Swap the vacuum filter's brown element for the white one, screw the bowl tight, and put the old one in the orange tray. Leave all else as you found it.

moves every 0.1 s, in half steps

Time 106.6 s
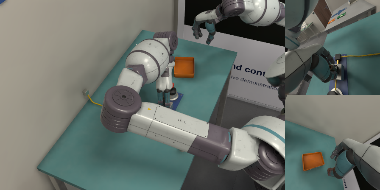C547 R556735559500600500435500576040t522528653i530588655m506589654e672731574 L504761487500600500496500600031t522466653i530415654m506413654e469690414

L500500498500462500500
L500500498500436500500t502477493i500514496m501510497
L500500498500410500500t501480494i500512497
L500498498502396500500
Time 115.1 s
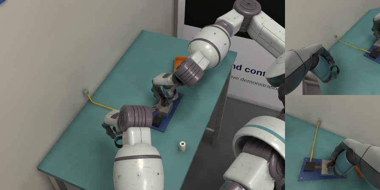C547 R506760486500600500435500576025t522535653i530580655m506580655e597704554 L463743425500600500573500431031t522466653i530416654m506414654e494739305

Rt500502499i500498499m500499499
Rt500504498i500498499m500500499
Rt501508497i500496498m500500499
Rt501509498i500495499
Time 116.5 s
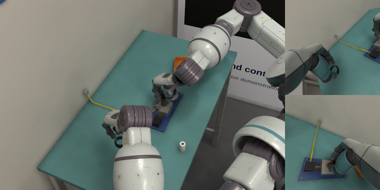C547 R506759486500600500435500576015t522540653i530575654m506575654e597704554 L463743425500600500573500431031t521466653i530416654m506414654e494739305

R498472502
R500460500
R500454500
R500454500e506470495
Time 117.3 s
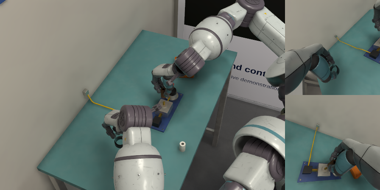C547 R506747487500600500435500576015t522541653i530575654m506576654e598697553 L463743425500600500573500431031t521466653i530416654m506414654e494739305

hold
hold
R507498513
R515496531
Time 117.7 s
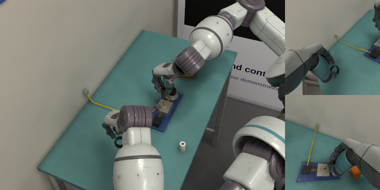C547 R506747488500600500435500576015t522541653i530575654m506576654e599697554 L463743425500600500573500431031t521466653i530416654m506414654e494739305

R527494559
R537494581e579508546
R544494594e592508546
R547498598e595512544
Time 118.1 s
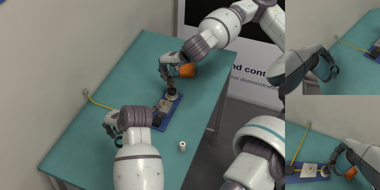C547 R514746506500600500435500576015t522541653i530575654m506576654e614699562 L463743425500600500573500431031t521466653i530416654m506414654e494739305

R545502600e599514540
R545506600e600516535
R545516596e596522530
R544526594e593528526
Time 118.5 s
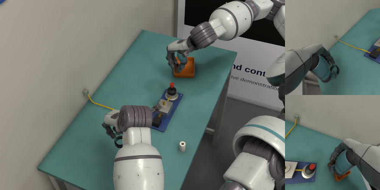C547 R524748526500600500435500576015t522541653i530575654m506576654e635703570 L463743425500600500573500431031t521466653i530416654m506414654e494739304

R542534594e589532521
R542538592e588532517
R540538586e580532511
R537540579e573528508
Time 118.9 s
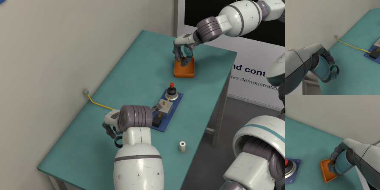C547 R533756546500600500435500576015t522541653i530575654m506576654e654709573 L463743425500600500573500431031t521466653i530416654m506414654e494739304

R526536558
R516526536
R508518515 Lt502478494
R502508504
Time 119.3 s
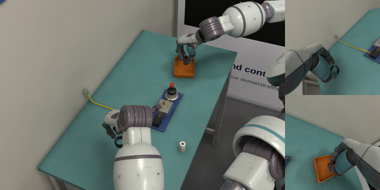C547 R536761553500600500435500576015t522541653i530575654m506576654e662713574 L463743425500600500573500431031t521466653i530416654m506414654e494739305

Rt501509498i499493499m500496499
hold
hold
hold
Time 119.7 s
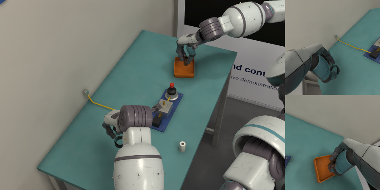C547 R536761552500600500435500576015t522540653i530575655m506575654e662713574 L463743425500600500573500431031t521466653i530416654m506414654e494739305

R500508502
R500518502
R500532504
R500538504
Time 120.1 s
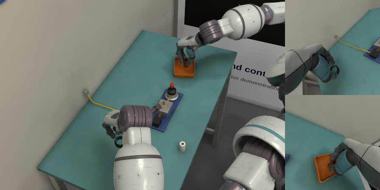C547 R536766553500600500435500576015t522540653i530575655m506575654e662716574 L463743425500600500573500431031t521466653i530416654m506414654e494739305

R500536502
R500528500t501508498i500495498m500498499
R500516500t500503499i500498499m500499499
R500506500t500499500i500501500m500501500
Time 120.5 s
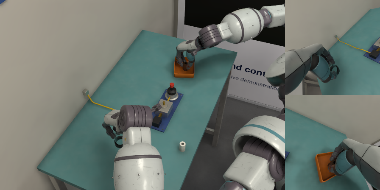C547 R536771553500600500435500576016t522539653i530575654m505575654e662719574 L463743425500600500573500431031t521466653i530416654m506414654e494739305

hold
Rt500499500i500501500m500501500
R500502502i500501500m500501500
Rt500497500i500503500m500504500
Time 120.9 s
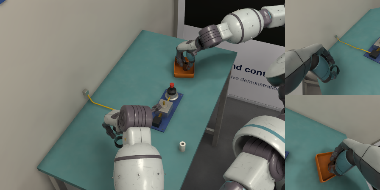C547 R536771553500600500435500576018t521538653i530577655m505577654e662719574 L463743425500600500573500431031t521466653i530416654m506414654e494739305

Rt500494500i500507500m500506500 Lt503478494
Rt500495500i500506500
Rt500498500i500503500
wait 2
R500498500
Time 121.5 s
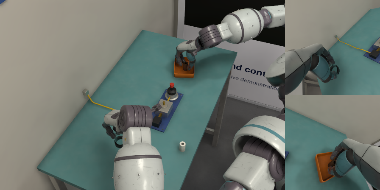C547 R536771553500600500435500576029t521533653i530583655m505583654e662719574 L463743425500600500573500431031t522466653i530416654m506414654e494739305

R500494500e500492500
R500486500e502484500
R500476500t500498500i500502500m500502500
R500462500t500496500i500504500m500504500
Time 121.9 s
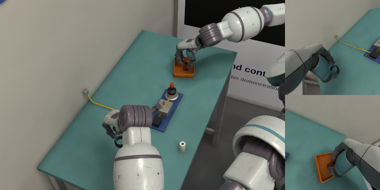C547 R536769553500600500435500576029t521533653i530583655m505583654e662717574 L463743425500600500573500431031t522466653i530416654m506414654e494739305

R500454496
R498450484500498500500
R494452466500494500500
R491460439500492500500e472474497
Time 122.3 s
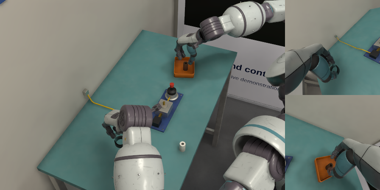C547 R536758550500600500434500575037t521529653i530587655m505587654e661713574 L463743425500600500573500431031t522466653i530416654m506414654e494739305

R491470414500490500500e461472496
R487476401500488500500e451476495
R487478395500486498500e443478494
R486478393500486498500e439474493
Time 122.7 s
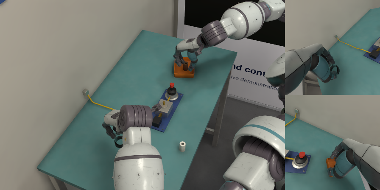C547 R533753530500600500428499569037t521529653i530587655m505587654e651707573 L463743425500600500573500431031t522466653i530416654m506414654e494739305

R488482393498486500500e436480489
R488488393498486500500e434480487
R487492395500486500500
R488502393500486498500
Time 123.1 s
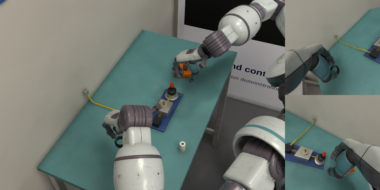C547 R531750507500600501421499561037t521529653i530587655m505587654e636703570 L463743425500600500573500431031t522466653i530416654m506414654e494739305

R486504391498486498500
R486510391498486500500e414492471
R486512393498486500500e414488465
R488514393498486500500
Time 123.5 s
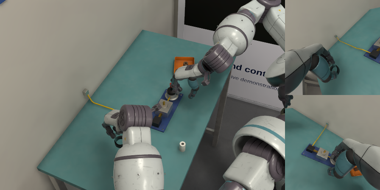C547 R528752484500600500415500553037t521529653i530587655m505587654e618700564 L463743425500600500573500431031t522466653i530416654m506414654e494739305

R488516393500486500500
R488516393500486500500
R486516393498486500500e412496447
R486516393498486500500e416494445
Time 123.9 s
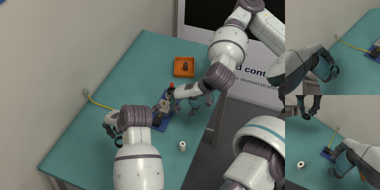C547 R525755463500600501411500545037t521529653i530587655m505587654e598700554 L463743425500600500573500431031t522466653i530416654m506414654e494739305

R489516395500486500500e415496437
R489516401500488500500e421504440
R491518413498490500500e433504443
R493518438498492500500e456508463
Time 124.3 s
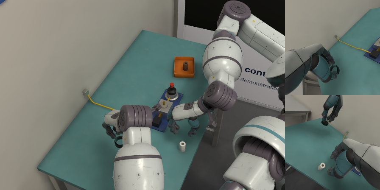C547 R522759439500600500407500536037t521529653i530587655m505587654e581699540 L463743425500600500573500431031t522466653i530416654m506414654e494739305

R496516464
R498510486
R502506496
hold
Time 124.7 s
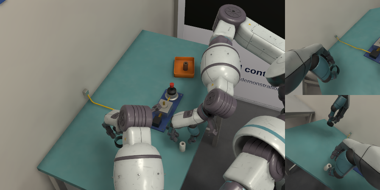C547 R522761434500600500406500534037t521529653i530587655m505587654e577701537 L463743425500600500573500431031t522466653i530416654m506414654e494739305

R500502500500498500500
hold
hold
hold
R500506500
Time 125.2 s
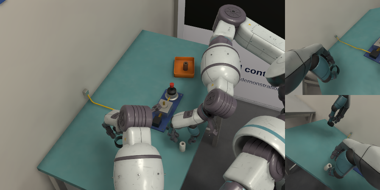C547 R522762434500600500406500533037t521529653i530587655m505587654e577701537 L463743425500600500573500431031t522466653i530416654m506414654e494739305

R502514500
R502528498
R502538498
R502540498
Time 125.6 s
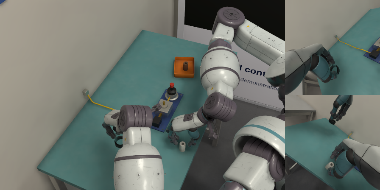C547 R522767434500600500406500533037t521529653i530587655m505587654e576705537 L463743425500600500573500431031t522466653i530416654m506414654e494739305

R500532500t500502500i500498500m500499500e498512502
R500520500t500506500i500495500m500496500
R500508500t500509500i500492500m500492500
Rt500511500i500490500m500490500
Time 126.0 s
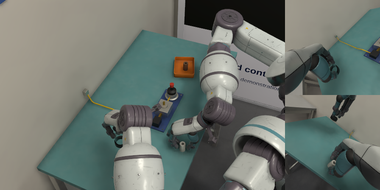C547 R522772434500600500406500533027t521535653i530582655m505582654e576706537 L463743425500600500573500431031t522466653i530416654m506414654e494739304

Rt500505500i500495500m500494500
R500500500t500503500i500494500m500496500 Lt501478494
Rt500501500i500498500m501500500
Rt501505498i500496498m501499499
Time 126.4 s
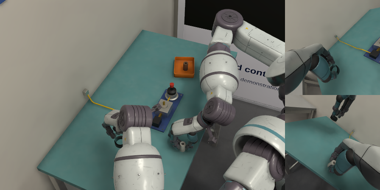C547 R522772434500600500406500533017t521539653i530576655m505577654e576707537 L463743425500600500573500431031t522466653i530416654m506414654e494739304

Rt501510497i500494498m500498499
Rt501508498i500496498
hold
hold
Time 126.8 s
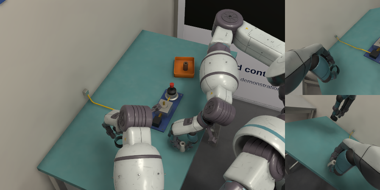C547 R522772434500600500406500533015t522541653i530575654m505577654e576707537 L463743425500600500573500431031t521466653i530416654m506414654e494739304

Ri500495499
R500498500
R500490500
R500480500
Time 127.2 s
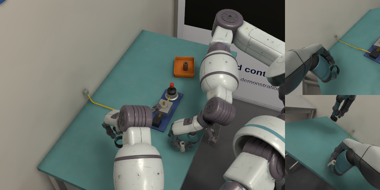C547 R522771434500600500406500533015t522541653i530575654m505577654e576706537 L463743425500600500573500431031t521466653i530416654m506414654e494739304

R500460500
R500442500
R500436502e510462501 Le500498500
R500444500e508464501
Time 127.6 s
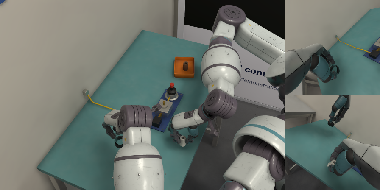C547 R522760434500600500406500533015t522541653i530575654m505577654e577701537 L463743425500600500573500431031t521466653i530416654m506414654e494739304

R500462500
R500482500
R498494500
hold
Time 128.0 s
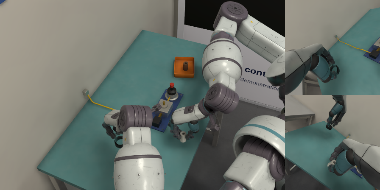C547 R522755434500600500406500533015t522541653i530575654m505577654e578697537 L463743425500600500573500431031t521466653i530416654m506414654e494738304

hold
hold
R496498515500496500500 L509500513
R490496533500490500500 L521500530
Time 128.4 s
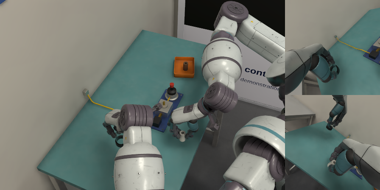C547 R521755436500600500405500531015t522541653i530575654m505577654e579698538 L464743427500600500573500431031t521466653i530416654m506414654e494738305

R483494562498484500500 L536500554
R475492587498476500500e580526574 L548500573
R471490602500472502500m501497499e593526576 L553500577
R469488606500472502500t500508498m501496499e594528570 L547500565t502475492i499514496m500511496
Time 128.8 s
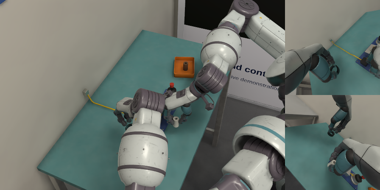C547 R517753451500600500401500516015t522541653i530575654m506577654e594702551 L473743440500600500573500431031t521466653i530416654m506414654e487723312

R467488604498470500500t501509497i499494498e591534563 L531498543t502472491i499516496m501512496
R467492604498470500500t501510497m500496498e586534553 L514500521
R467490602500472502500 L503500508t502472491m501512496
R470492598500474502500 Li499516495
